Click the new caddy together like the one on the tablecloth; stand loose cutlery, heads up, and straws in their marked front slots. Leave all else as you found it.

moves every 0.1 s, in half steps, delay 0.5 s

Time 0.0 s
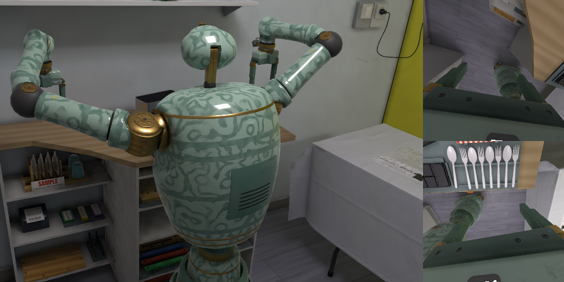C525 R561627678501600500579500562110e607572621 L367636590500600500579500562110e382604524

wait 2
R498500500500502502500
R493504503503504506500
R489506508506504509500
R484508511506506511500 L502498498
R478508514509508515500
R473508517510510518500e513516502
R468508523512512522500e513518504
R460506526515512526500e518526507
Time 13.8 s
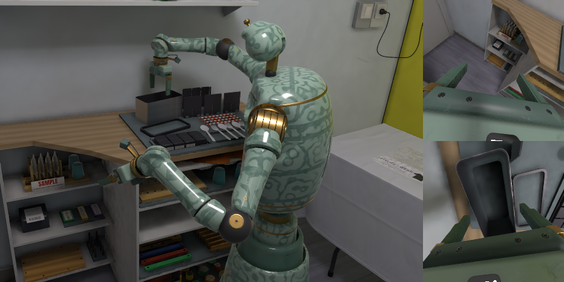C525 R451664725500600500567500426110e524607725 L434672550436556553564500577110e525670485

R502542500
R502520500
R500506500
hold
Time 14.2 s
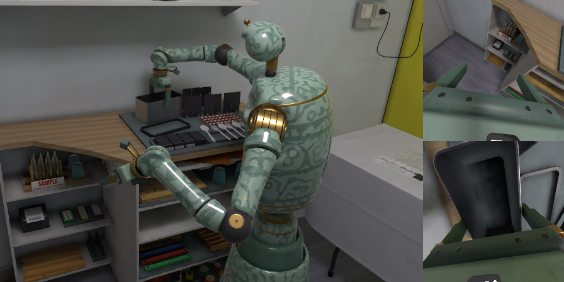C525 R451679725500600500567500426110e523615725 L434673550436556553564500577110e525670485

R500498500500500500480
hold
R502498500
hold
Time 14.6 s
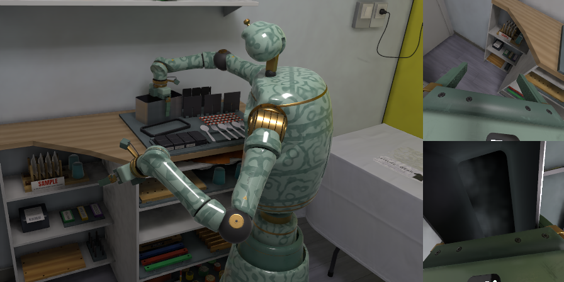C525 R451687725500600500567500426110e522618725 L434672550436556553564500577110e525670485

R502494500
R502478500
R502460498
R506448489
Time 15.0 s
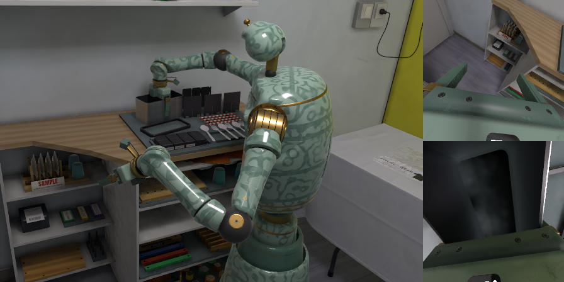C525 R451687725500600500567500426102e522618725 L434673550436556553564500577110e525670485

R512444477500502500500
R520460457500506500500
R528480435500508500500
R537492416500508500500
R550498399495514495500
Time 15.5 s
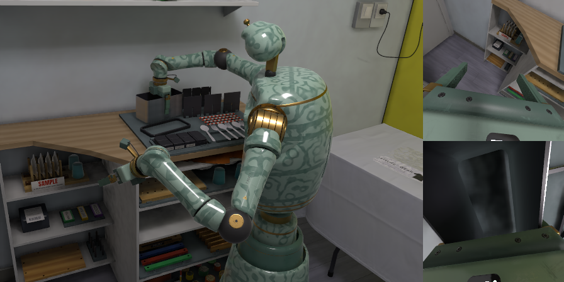C525 R451682725500600500567500426102e523614726 L433672550436556553564500577110e525670485

R547498397497514496500
R543500398498510498500e497490496
R543500398498510500500e493490493
R545500396498510500500e484496489
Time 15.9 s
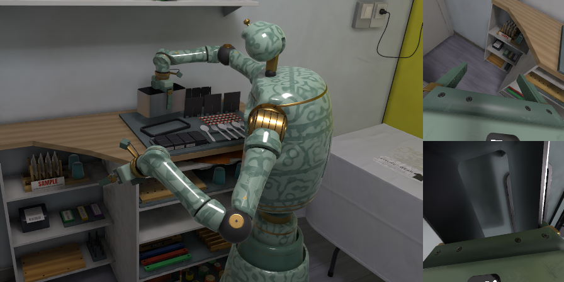C525 R454675717498600502566503425102e527612728 L433673550436556553564500577110e525670485

R545500396500510498500e475500485
R543500398500510498500
R540500403498510500500
R540500411498508500500
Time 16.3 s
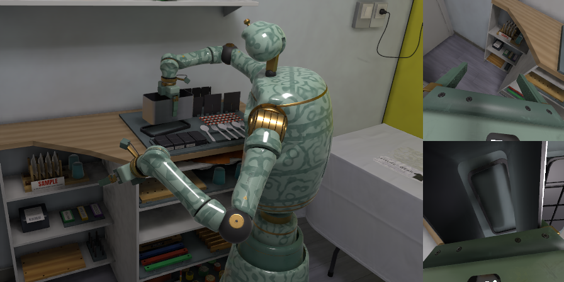C525 R464675695500600500558500419102e528611728 L433672550436556553564500577110e525670485

R531498431498506498500
R520500453498504498500
R510500476
R505498493500500500500
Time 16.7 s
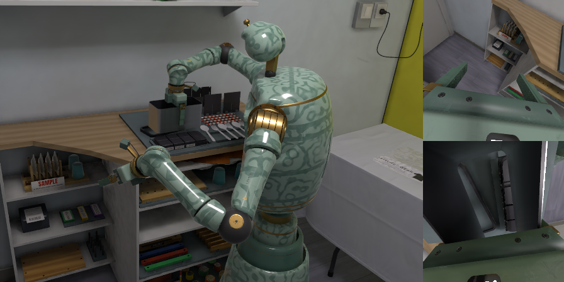C525 R475675670500600501550501414102e521610724 L433673550436556553564500577110e525670485

hold
R500498500
hold
hold
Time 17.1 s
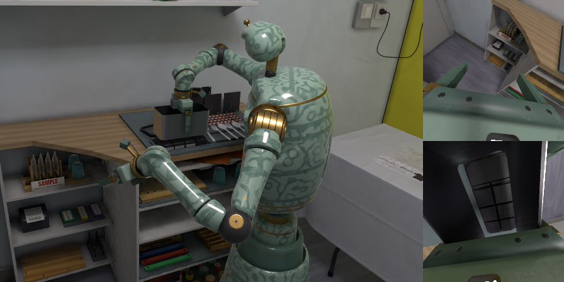C525 R480676658500600500547500412102e517611720 L433673550436556553564500577110e525670485

hold
R500510500
R498522500
R498522500500502500500
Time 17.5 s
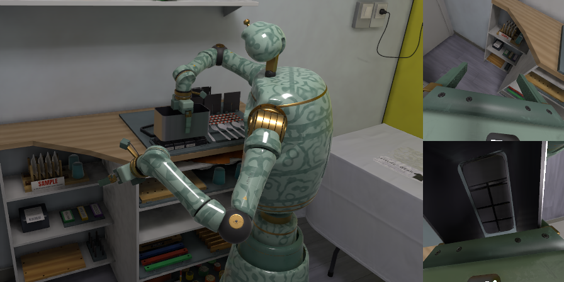C525 R481676657500600500547500412102e516611720 L433673550436556553564500577110e525670485

R500518500
R502516500
R502516498
R500516498
R500516500
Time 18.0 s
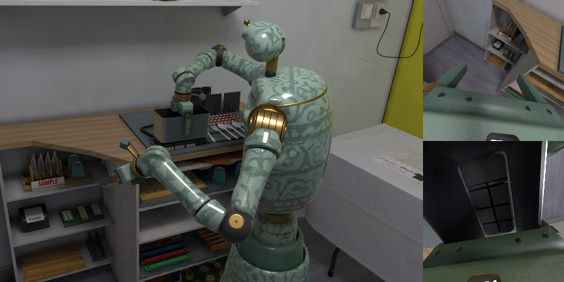C525 R480678657500600500547500412102e516612719 L434673550436556553564500577110e525670485

R500522500
R500528500
R500528500
hold
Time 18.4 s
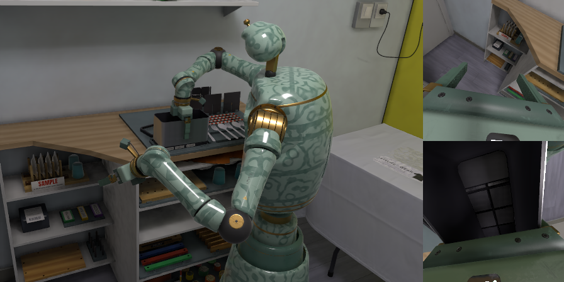C525 R480683657501600501546500411102e515615719 L434672550436556553564500577110e525670485

hold
hold
R502520500
R502512500500500502500
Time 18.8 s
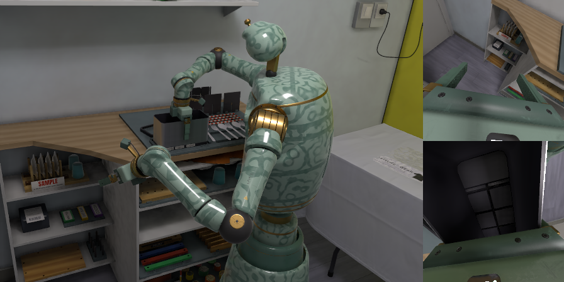C525 R480683657502600500546500411102e515615719 L434672550436556553564500577110e525670485

R500504500
R500500498500500500510
R500498498
hold
hold
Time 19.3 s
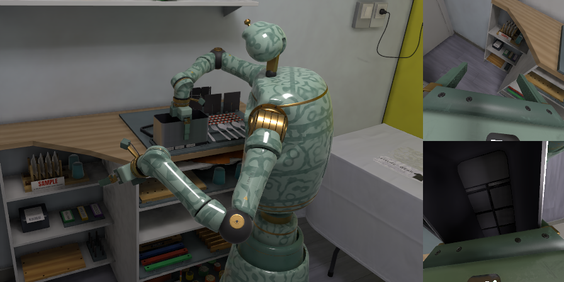C525 R480683657502600500546499411102e515615719 L434673550436556553564500577110e525670485

R502496502
R502482502
R502462500
R502438500
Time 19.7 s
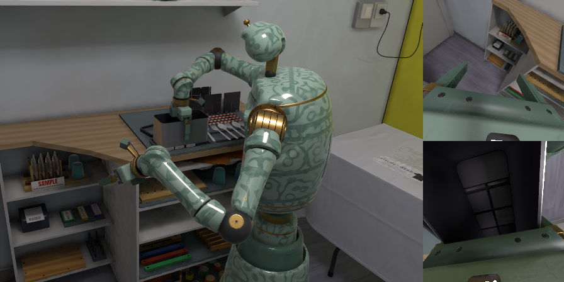C525 R480683657502600500546499411110e515615719 L434672550436556553564500577110e525670485

R502418500500500502500
R504412501
R505418505
R505438517500500500500
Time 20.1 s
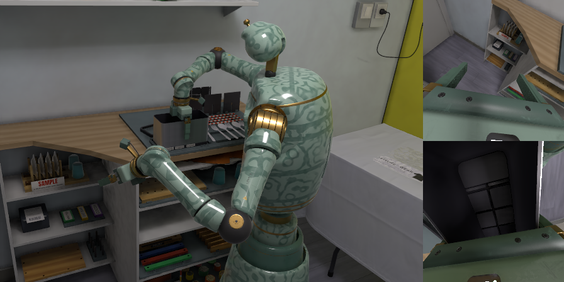C525 R480680657502600500546499411110e515613719 L434672550436556553564500577110e525670485

R508460533
R513482557
R519498576500500500460
R522504592500500500460
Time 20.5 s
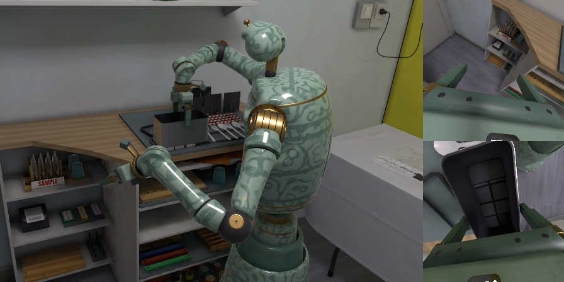C525 R480663657500600500546500411110e518603719 L434672550436556553564500577110e525670485

R523506599500500500460
R524506601500500500477
R523506599
R522506602502500500500
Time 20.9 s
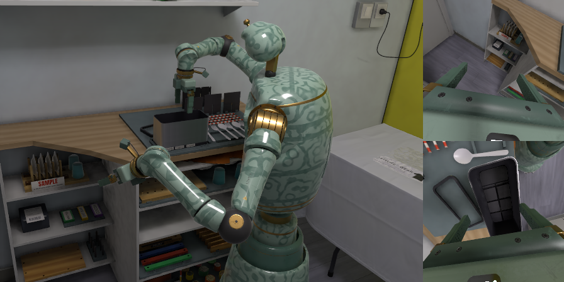C525 R482656667500600500546500411109e528602726 L434673550436556553564500577110e525670485

R522506602
R524506601
R524506601
R522506604
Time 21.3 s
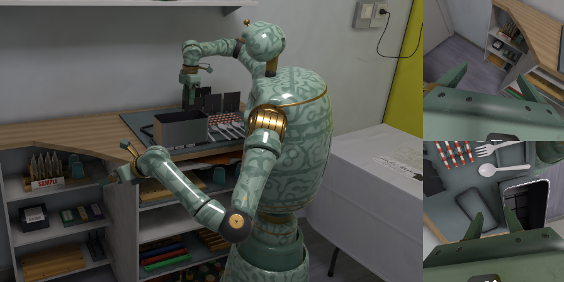C525 R487657688500600499546499411047e546607735 L434672550436556553564500577110e525670485

R522506604
R522508602
R522506602
R521504598
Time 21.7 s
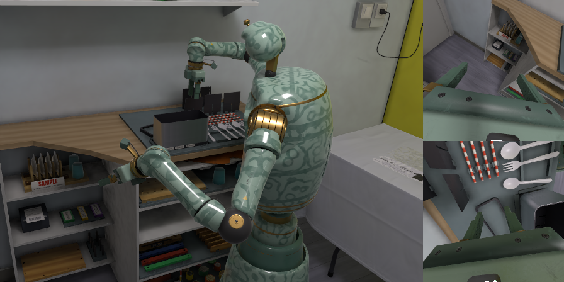C525 R492658710500600499546499411047e560613739 L434672550436556553564500577110e525670485

R519504588
R515504566
R511502545
R505500524
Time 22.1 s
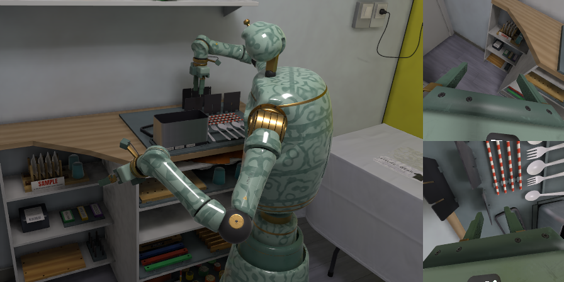C525 R497660733500600499546499411047e569618740 L434672550436556553564500577110e525670485

R502500508502498500500
hold
hold
hold
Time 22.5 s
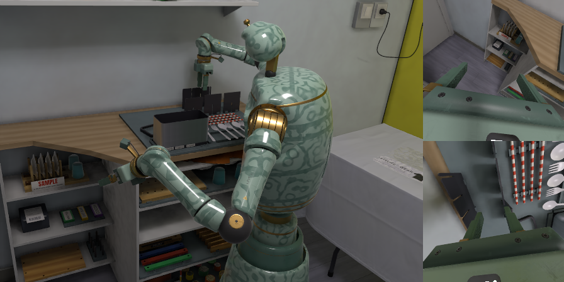C525 R501661749500600499546499411047e571620740 L434672550436556553564500577110e525670485

hold
hold
R494500513
R485500529
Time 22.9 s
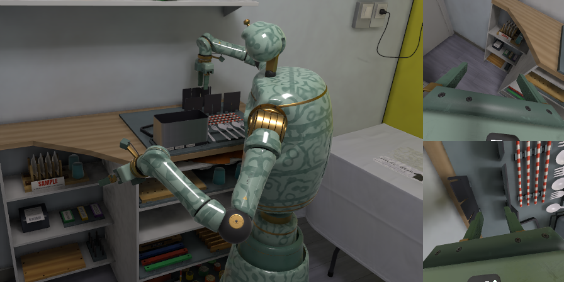C525 R501661751500600500547500412047e571620740 L434672550436556553564500577110e525670485

R476500545500502498500e463476499
R470504555e455470497 Le502496500
R473514550500502498500
R481526538
R488542523
R494558511
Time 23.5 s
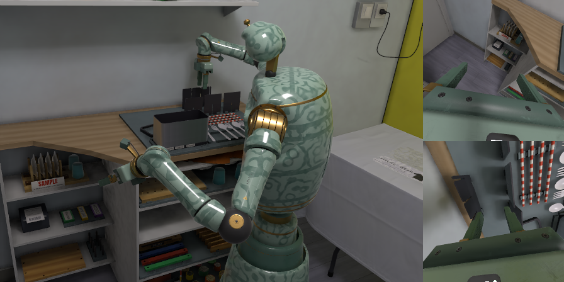C525 R499661756501600500547499411047e567617740 L434672550436556553564500577110e525669485

R499566504
R500564500
R500550500
R502536500
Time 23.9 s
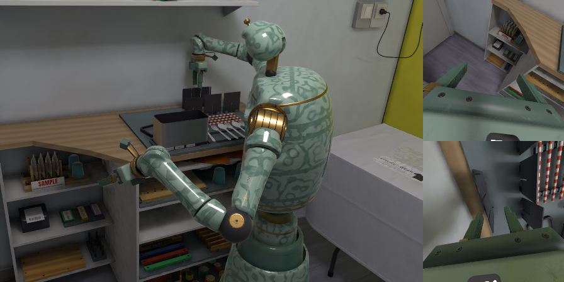C525 R493666765502600499546498411047e559615740 L433673550436556553564500577110e526669485

R502518500
hold
hold
R500498500500500500460
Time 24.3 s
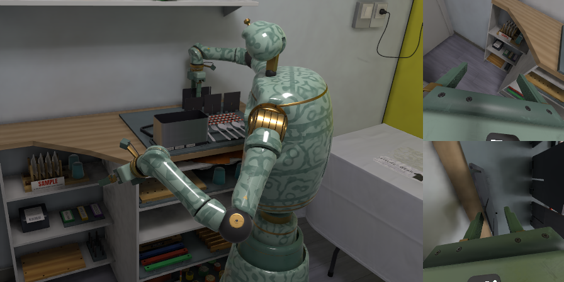C525 R493680766502600499546498411047e559618740 L434672550436556553564500577110e525669485

R500498500500500500460
R502500500500500500460
R502500500500500500489
R503496495498500500500
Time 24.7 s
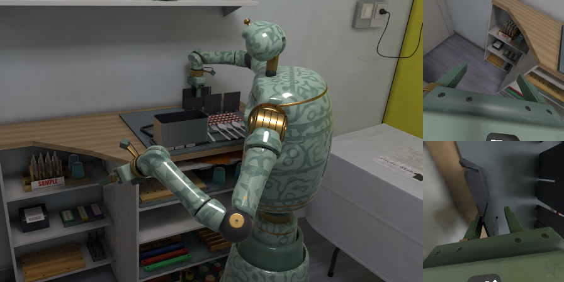C525 R493683766502600499546498411047e559619740 L434672550436556553564500577110e525669485

R503482495
R503464493
R497448484
R490438471
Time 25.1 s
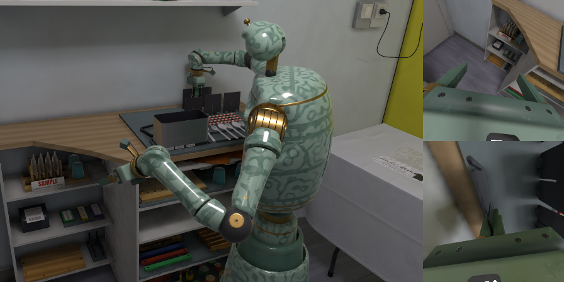C525 R493683767502600500546499411003e559619740 L433672550436556553564500577110e525669485

R481434453
R475436436502500500500
R474436428
R473436424500500502500e484472493
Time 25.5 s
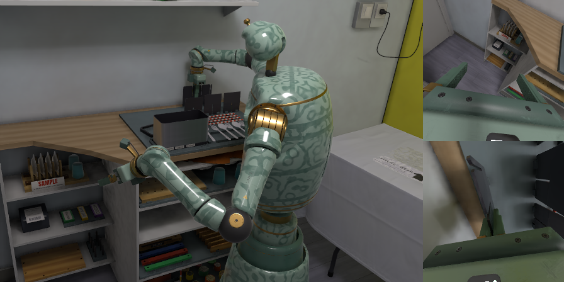C525 R493677765501600499546498411003e560618740 L434672550436556553564500577110e525669485

R474440419e484470493
R477448415e478474492
R480462408e476480492
R485474401e476484492
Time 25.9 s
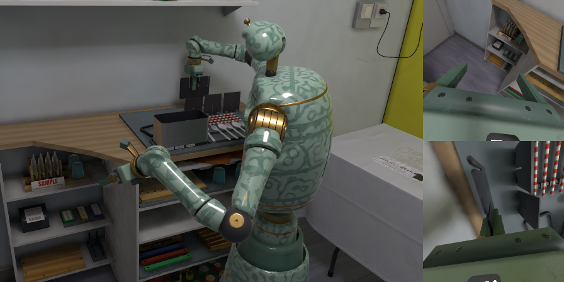C525 R488663752501600500546500411003e558614739 L434672550436556553564500577110e526669485

R490486398e478484492
R494494397e476490492
R494496395
R494496395
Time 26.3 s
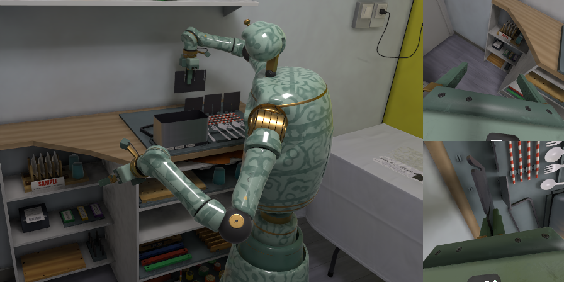C525 R482652734501600501546500411003e554608738 L434673550436556553564500577110e525669484

R492494396
R494496395
R494496395
R492496398
